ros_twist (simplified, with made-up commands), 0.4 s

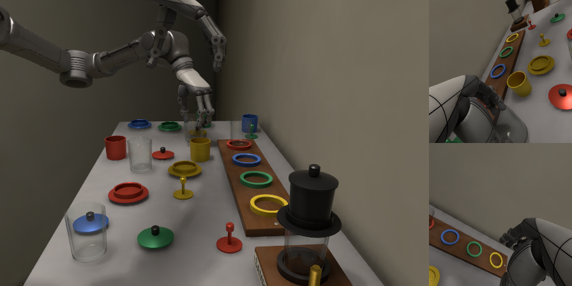R 614 102 271, 0 0 -100, 100 0 0, 104, tips 9 -10 133, 25 112 135, 7 113 135, -11 113 131. L 597 411 76, 0 0 -100, -77 64 0, 49, tips 13 -17 134, 26 -82 135, 7 -83 135, -11 -44 63. Camera 704 -569 344, -4 95 -32, 100 5 2

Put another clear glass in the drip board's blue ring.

right_twist: {linear: {x: 0.000, y: 0.000, z: 0.000}, angular: {x: 0.00, y: 0.00, z: 0.00}}
right_gripper: {position: 0.104}
right_thumb: {thumb_x: 0.000, thumb_y: 0.000, thumb_z: 0.000}
right_index: {index_x: 0.000, index_y: 0.000, index_z: 0.000}
right_middle: {middle_x: 0.000, middle_y: 0.000, middle_z: 0.000}
right_ring: {ring_x: 0.000, ring_y: 0.000, ring_z: 0.000}
left_twist: {linear: {x: 0.083, y: -0.092, z: 0.149}, angular: {x: 0.00, y: 0.00, z: 0.00}}
left_gripper: {position: 0.034}
left_thumb: {thumb_x: 0.000, thumb_y: 0.000, thumb_z: 0.000}
left_index: {index_x: 0.000, index_y: 0.000, index_z: 0.000}
left_middle: {middle_x: 0.000, middle_y: 0.000, middle_z: 0.000}
left_ring: {ring_x: 0.000, ring_y: -0.007, ring_z: -0.006}
